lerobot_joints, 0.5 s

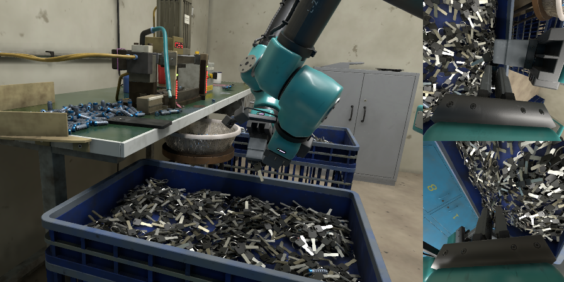R joints -13 67 89 58 19 154, 625 69 712, 16 62 -77, -24 -73 -64, 11. L joints 2 57 102 62 19 102, 588 101 722, 22 -58 -78, -32 -80 51, 11. Camera 656 766 926, 10 -96 -26, -99 -12 5
{"right_j1.pos": -13.5, "right_j2.pos": 66.9, "right_j3.pos": 88.7, "right_j4.pos": 58.2, "right_j5.pos": 18.9, "right_j6.pos": 154.3, "right_grip.pos": 12, "left_j1.pos": 1.8, "left_j2.pos": 56.7, "left_j3.pos": 101.9, "left_j4.pos": 62.5, "left_j5.pos": 18.7, "left_j6.pos": 101.8, "left_grip.pos": 12}

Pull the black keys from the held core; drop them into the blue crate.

{"right_j1.pos": -13.2, "right_j2.pos": 67.0, "right_j3.pos": 88.2, "right_j4.pos": 57.0, "right_j5.pos": 19.2, "right_j6.pos": 155.4, "right_grip.pos": 0, "left_j1.pos": 1.8, "left_j2.pos": 56.7, "left_j3.pos": 101.9, "left_j4.pos": 62.5, "left_j5.pos": 18.7, "left_j6.pos": 101.7, "left_grip.pos": 0}
